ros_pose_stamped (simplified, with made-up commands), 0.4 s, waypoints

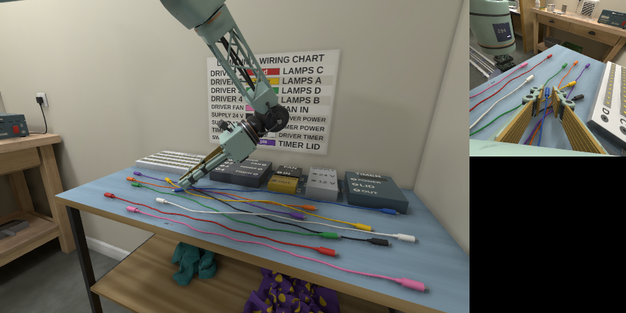R 722 -261 881, -40 69 -60, 86 51 1, 23. Camera 185 -648 1155, 89 36 -29, 38 -92 0
pose: {position: {x: 0.7219, y: -0.2614, z: 0.8813}, orientation: {x: -0.443, y: -0.778, z: -0.222, w: 0.386}}
gripper: {position: 0.0230}

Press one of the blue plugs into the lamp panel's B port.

pose: {position: {x: 0.7176, y: -0.2534, z: 0.8711}, orientation: {x: -0.442, y: -0.779, z: -0.220, w: 0.385}}
